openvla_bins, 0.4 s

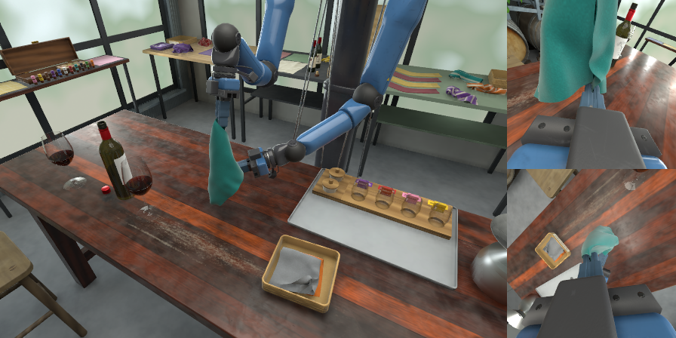R -93 -136 822, -9 95 31, -58 -30 76, 2. L -78 5 949, -96 29 6, -14 -63 77, 2. Base. Camera 724, -1 -81 -59

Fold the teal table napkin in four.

125 123 136 112 161 128 12 149 119 121 109 140 107 15 128 128 128
